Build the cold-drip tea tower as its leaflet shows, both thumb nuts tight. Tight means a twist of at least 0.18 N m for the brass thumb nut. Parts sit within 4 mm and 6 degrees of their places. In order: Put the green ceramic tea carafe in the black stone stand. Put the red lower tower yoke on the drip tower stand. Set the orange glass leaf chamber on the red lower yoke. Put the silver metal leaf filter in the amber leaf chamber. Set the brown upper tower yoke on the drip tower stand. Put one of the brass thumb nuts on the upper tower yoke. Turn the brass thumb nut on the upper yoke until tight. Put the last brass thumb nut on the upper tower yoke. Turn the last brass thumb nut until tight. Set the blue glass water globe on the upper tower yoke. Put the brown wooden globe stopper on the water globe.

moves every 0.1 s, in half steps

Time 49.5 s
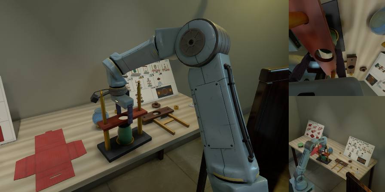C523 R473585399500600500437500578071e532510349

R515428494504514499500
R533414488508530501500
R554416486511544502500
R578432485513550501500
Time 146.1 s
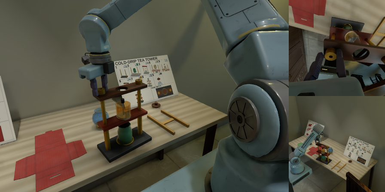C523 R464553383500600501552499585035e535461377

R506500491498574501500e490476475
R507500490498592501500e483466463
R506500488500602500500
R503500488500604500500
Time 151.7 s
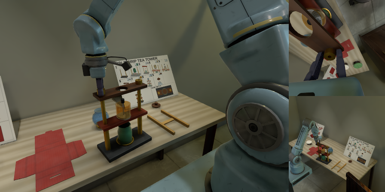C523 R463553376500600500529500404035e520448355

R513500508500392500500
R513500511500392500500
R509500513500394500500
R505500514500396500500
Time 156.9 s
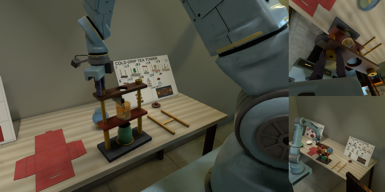C523 R462553384500600500512500599026e499448335

R504498499500540500500
R503498498500540500500
R505498496500540500500
R505498496500542500500
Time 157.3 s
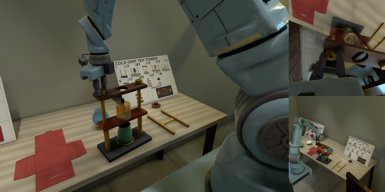C523 R463553383500600500538500592026e497448332

R503498498500538500500
R503498498500526500500
R500500500500500500500
hold
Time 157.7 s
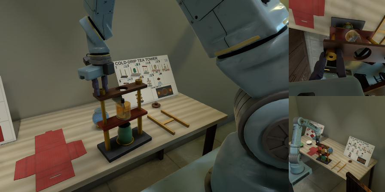C523 R464553383500600500552500585026e496449331

hold
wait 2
R500500500500500500500
R500500497500512500500
R502498496500524500500
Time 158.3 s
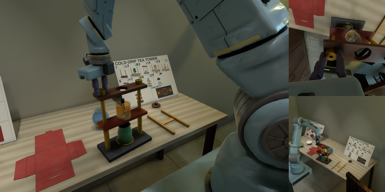C523 R464553383500600500554500584026e496449331

R502498496500528500500
R502498496500526500500
R502498496500518500500
hold
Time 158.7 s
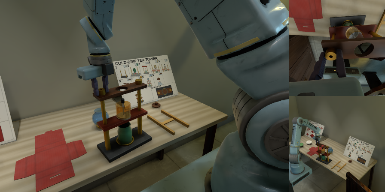C523 R464553383500600500567499574027e495449329

hold
R499498498498502501514
hold
hold
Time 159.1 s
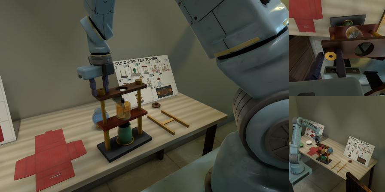C523 R464553383500600500568500574040e495449329

hold
hold
hold
R502490499
R502478503500500500531
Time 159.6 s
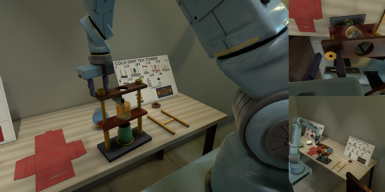C523 R464553383500600500568500573041e495448329

R500456510501498502500
R496446522501494504500
R489472550501484512500
R480508578503474518500
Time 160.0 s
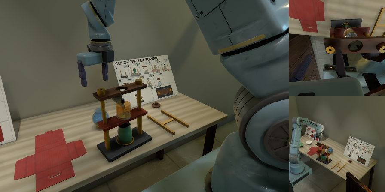C523 R463544388495600501563502577072e499446330

R476538589504472522500
R477554584505472524500
R478566575508472521500
R477574571508472521500
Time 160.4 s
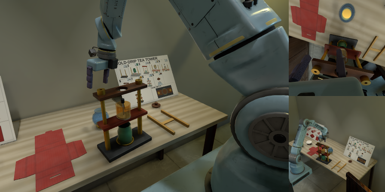C523 R458555407480598501545508589072e498455348

R479576567509472523500
R481578566511472522500
R480580561512474521500
R481580558512474521500e539570595
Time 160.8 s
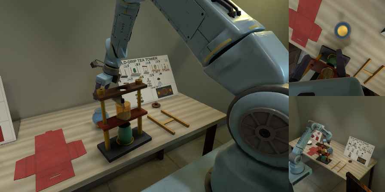C523 R453572421464593502524507597072e502468368

R484574556512476521500e545572589
R485566551511480519500
R487550534509484513500
R492530520506490508500
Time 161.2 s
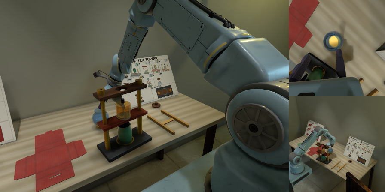C523 R450586431452588503508501600072e509482384

R497514510504496505500
hold
hold
hold
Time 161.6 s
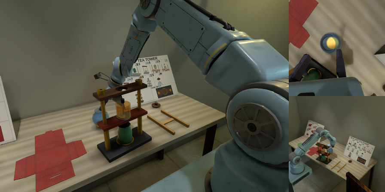C523 R450588433450587504506499600072e510485386

R493510500
R484520502
R478532504
R478538504
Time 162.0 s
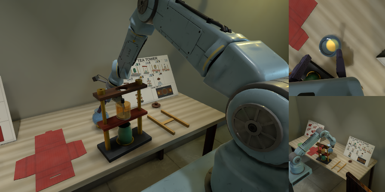C523 R447592433450587503506500600072e508489387

R481534504
R486524501500500500483
R492512496
R496504495
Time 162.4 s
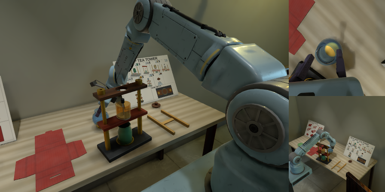C523 R444597433450587503506500600057e505494388

R499500496
hold
hold
R500500500500500500460
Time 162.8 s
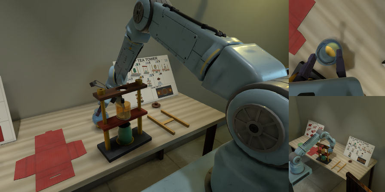C523 R443597432450587504506500600055e505493388

R500500500500500500460
R500500500500500500460
R500500500500500500490
R500500500500500500490
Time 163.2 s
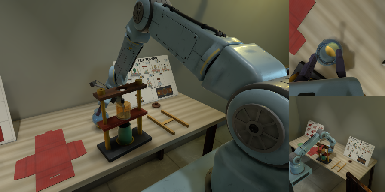C523 R443597432450587504506500600051e505493388

R500500500500500500490
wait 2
R500484500
R498466501500502500500
R496438505500506500500
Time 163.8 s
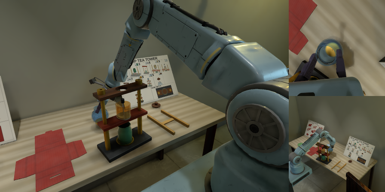C523 R443592433451587504508500600051e505491386

R497414510499510498500
R501396502499516498500
R509392491499520498500
R515394484499520498500
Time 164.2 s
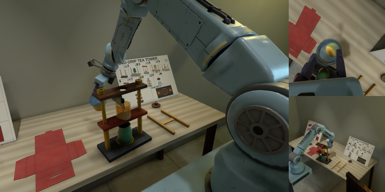C523 R444570432452587510520500598051e504476376

R522394479499518498500
R527396476499518498500
R527396473502520499500
R533402467502522499500
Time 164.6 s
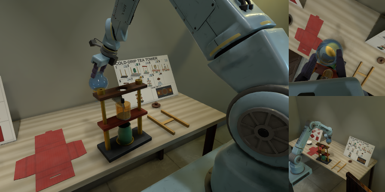C523 R450547427455588517534499594051e506459361

R541406458500522500500
R552420450500522500500
R562436443500524500500
R571456434500526500500
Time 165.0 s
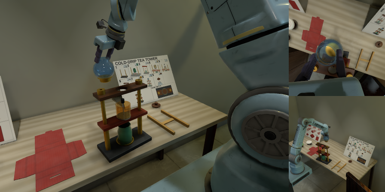C523 R462531415459588525551499586051e514444343

R576474430501524502500
R574492432501520502500
R567504436498518501500
R550510454498514501500
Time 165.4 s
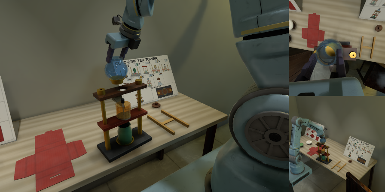C523 R478529401462587531563500577051e526435328

R533508471500508500500
R515506487
hold
hold
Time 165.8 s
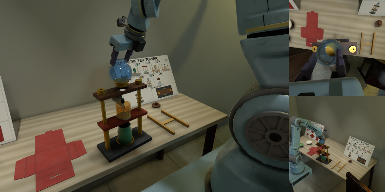C523 R481530398463587532565500576051e529434326

hold
R500500500
R500504500
R500508500
R500510500
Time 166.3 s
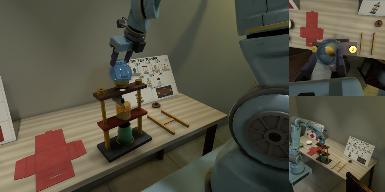C523 R481531398463587532565500576051e529434326

R502510499
R502508499
R500508500
R500510500
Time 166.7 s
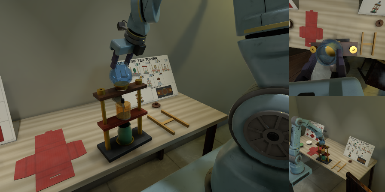C523 R481533398463587532565500576051e528434328

R500510500
R500510500
R500510500
R500508500
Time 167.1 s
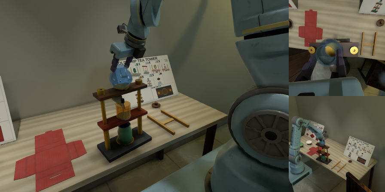C523 R481536398463587532565500576051e527435329

R502508499
R502508499
R500506500
R500498500
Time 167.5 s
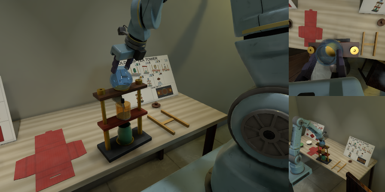C523 R481537398462587532565500576051e528435330

hold
hold
R500500500
hold
hold
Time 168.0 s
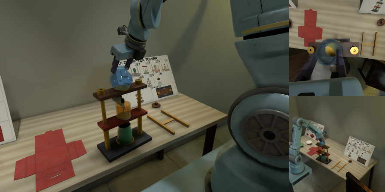C523 R481537398462587532565500576051e527435330

R500500500500500500514
hold
hold
hold
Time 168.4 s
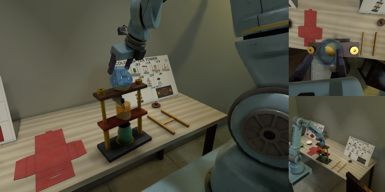C523 R481537398462587532565500576066e527435330

hold
hold
R504490499
R512478496
R526458496500502500500
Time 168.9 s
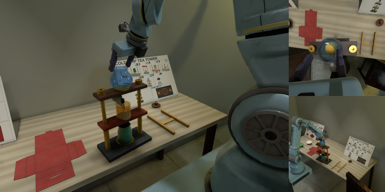C523 R483534398462587532565500576066e529434328

R538446502500504500500
R551456532503506500500
R560484563503508500500
R556520581501508502500
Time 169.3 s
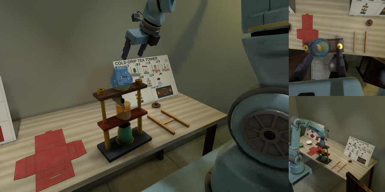C523 R493526405463586535568499573066e534433325

R545548579501508502476
R536566577503508500500
R531574574504508502500
R529576570504508502500
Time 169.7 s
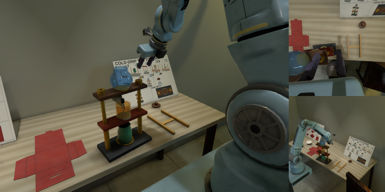C523 R502541424465585539573499568042e530439344

R528578569504508502500
R523580570504508502500
R522578568501508502500
R524580567501508502500
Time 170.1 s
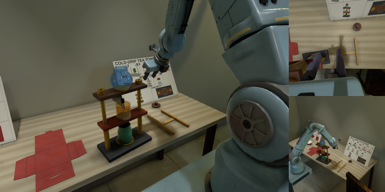C523 R508559439466584542577499564042e532451364

R522578568504508502500
R523580570504508502500
R523580570504506502500
R523580570504506502500
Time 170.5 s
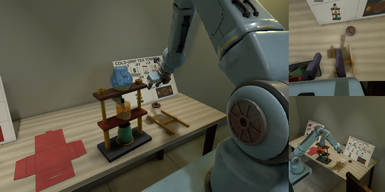C523 R513577454467583546581499559042e534466381

R522580568502508503500
R522580568502508503500
R522578568504508502500
R520574565504508502500
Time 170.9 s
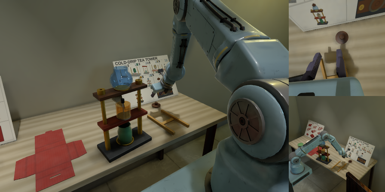C523 R518594469469581549584499554042e535485394

R518568559502506503500
R514550544501504502500
R507528527503502500500
R499510513
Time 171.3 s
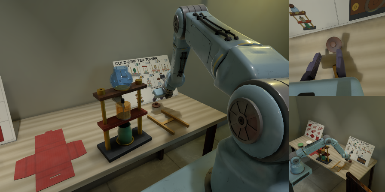C523 R521604477469580551586500552042e537498400

R500504503
hold
hold
R498500501
hold
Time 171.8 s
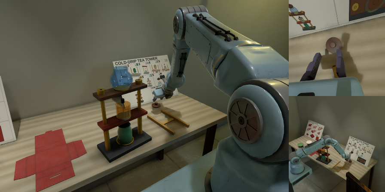C523 R521604477469580552586500552042e537499400

R497506502
R495514506
R491524511
R487534517
